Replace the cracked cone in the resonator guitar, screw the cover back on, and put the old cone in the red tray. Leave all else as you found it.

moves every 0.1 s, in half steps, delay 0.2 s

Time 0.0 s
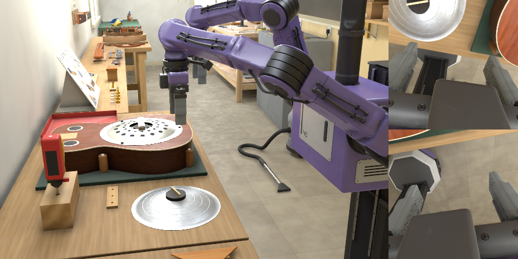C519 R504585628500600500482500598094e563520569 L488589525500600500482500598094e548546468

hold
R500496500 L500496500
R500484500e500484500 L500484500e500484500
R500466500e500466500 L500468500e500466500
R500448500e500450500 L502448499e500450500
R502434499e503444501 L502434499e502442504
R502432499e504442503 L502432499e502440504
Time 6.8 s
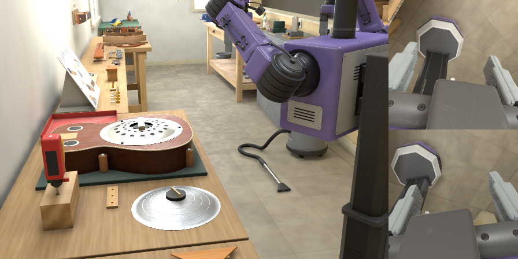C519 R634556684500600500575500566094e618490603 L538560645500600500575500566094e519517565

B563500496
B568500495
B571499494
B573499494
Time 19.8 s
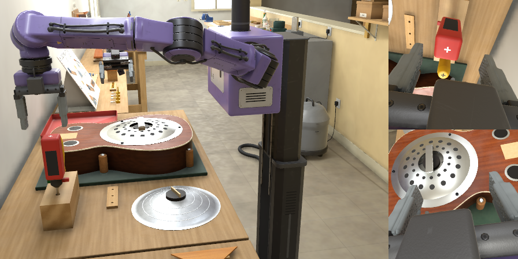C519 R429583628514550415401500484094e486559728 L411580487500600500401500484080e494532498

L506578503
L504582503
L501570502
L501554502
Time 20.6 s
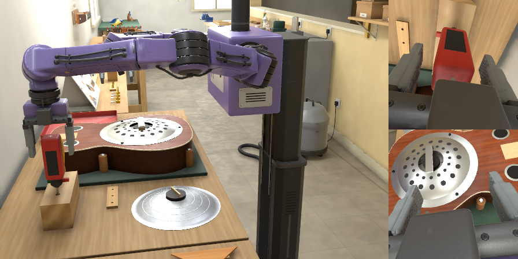C519 R429583628514550415401500484094e486559728 L412599488499600500401499484080e497539492

L500500500500500500460
L500500500500500500460
L500500500500500500460
L500500500500500500490
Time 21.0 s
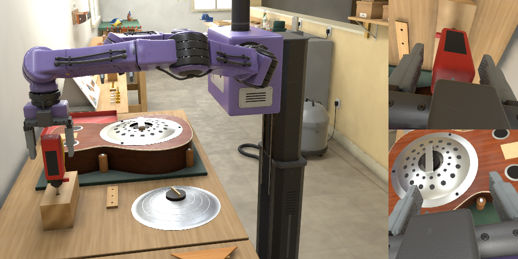C519 R429583628514550415401500484094e486559728 L412600488499600500401499484063e497539492

L500500500500500500490
L500500500500500500490
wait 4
L500488500
L500472500
L501438502
L503408501
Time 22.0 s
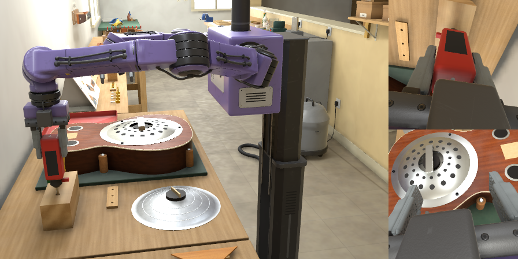C519 R429583628514550415401500484094e486559728 L412599488499600500401499484046e497539492

L507388501
L514380504
L522380516
L531384533
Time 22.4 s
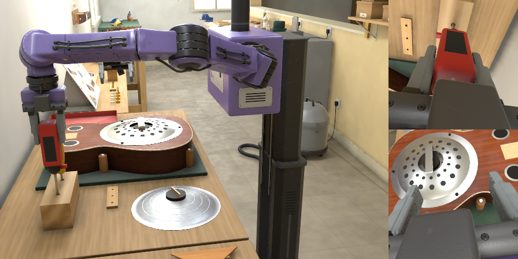C519 R429583628514550415401500484094e486559728 L413588488499600500401499484046e497534494

L535404565
L534430598
L529460627
L524480643
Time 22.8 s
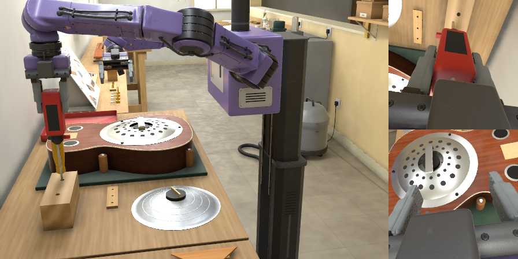C519 R429583627514550415401500484094e486559728 L416570492499600500401499484046e500526495

L521494650
L519498651
L521500650
L522498652
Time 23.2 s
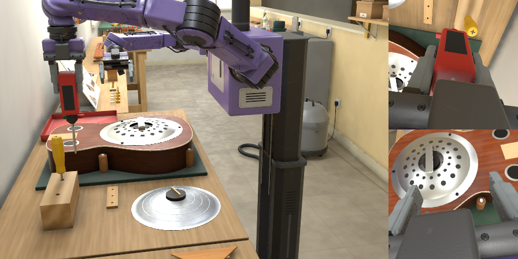C519 R429583628514550415401500484094e486559728 L420565513499600499401499484046e502522496

L520498652
L520498652
L520500652
L519500651
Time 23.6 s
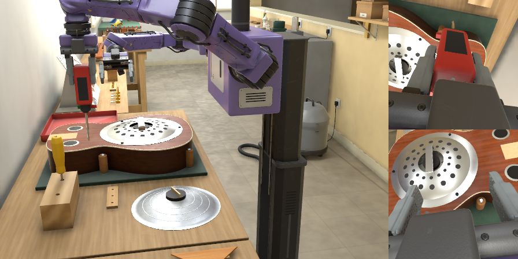C519 R429583628514550415401500484094e486559728 L423565537499600499401499484046e499520501

L519500651
L521498650
L520498652
L520498652
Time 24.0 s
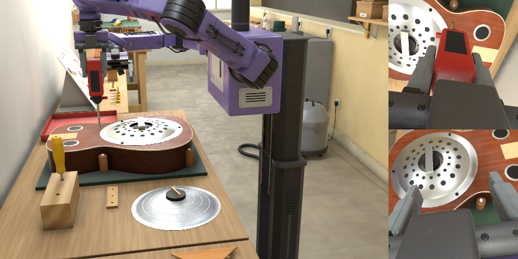C519 R429583628514550415401500484094e486559728 L427565565499600499401499484046e491517514

L520500652
L519500651
L520500648502498499500
L519502642
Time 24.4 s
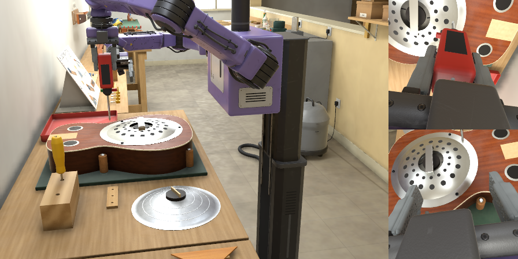C519 R429583628514550415401500484094e486559728 L429565586499600499401499484046e487517525

L515514621
L511530594501500502500
L506540558
L503540528
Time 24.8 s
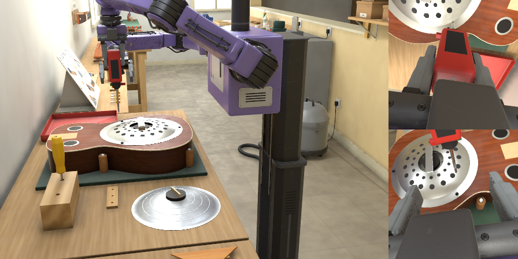C519 R429583628514550415401500484094e486559728 L432566609500600499401500483046e483518542

L500528509
hold
hold
hold
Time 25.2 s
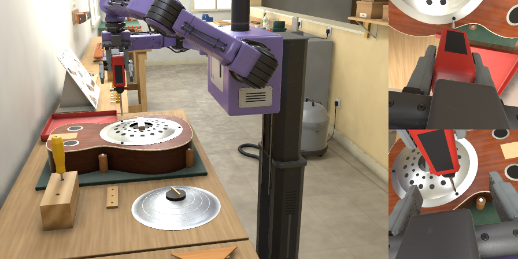C519 R429583628514550415401500484094e486559728 L433572616499600500401499484046e481521547

hold
R504504491
R508512480
R514526458
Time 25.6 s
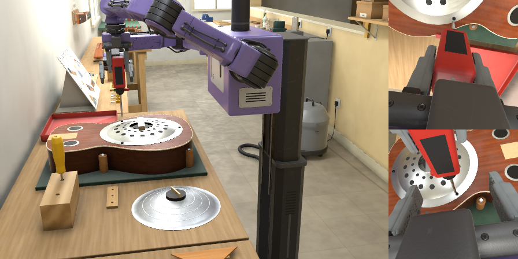C519 R429583628514550415401500484094e486559728 L433573616499600500401499483046e481522547

R516538441
R514542433
R507538437
R495526453
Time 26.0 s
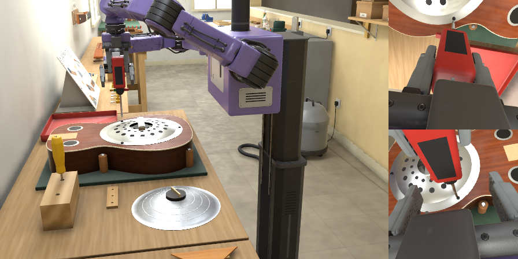C519 R431587621514550415401500483094e483560726 L433573616499600500401499484046e481522547

R484514470
R476504485
R476502493
R483500498
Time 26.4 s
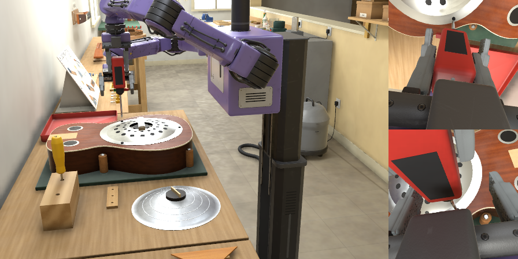C519 R431591614514550415401500483094e479561723 L433573616499600500401499484046e481522547

hold
R506498503
R516494509
R519486524
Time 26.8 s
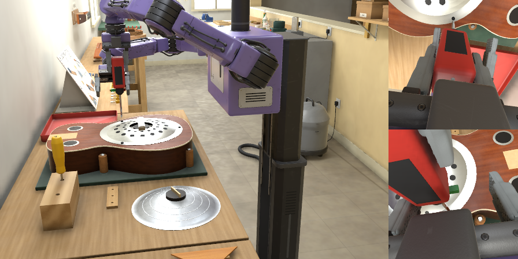C519 R427591613514550415401500483094e477561721 L433573616499600500401499483046e481522547

R517476541
R507464564
R498452582
R492448588
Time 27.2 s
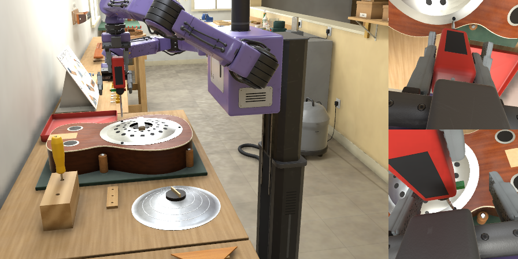C519 R430590616514550415401500484094e480561724 L433573616499600500401499484046e481522547

R491450582
R494462565
R497472545
R497486524
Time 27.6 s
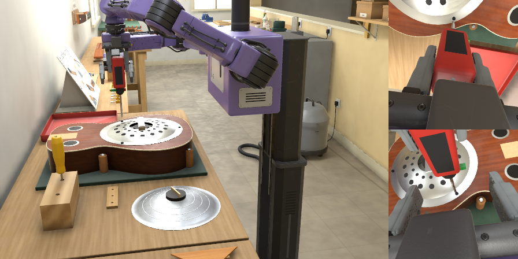C519 R429582630514550415401500484094e487558729 L433573616499600500401499484046e481522547

hold
hold
hold
L502498499
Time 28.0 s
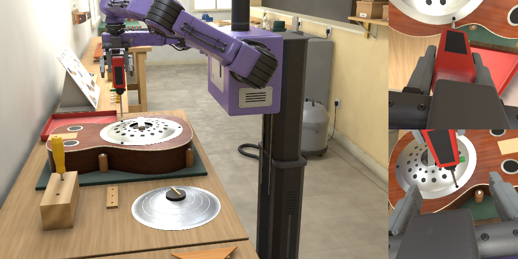C519 R428579635514550415401500484094e490557730 L433573616499600500401499484046e481522547

L501502497
L502508495
L501514493
L500516496
L501518497
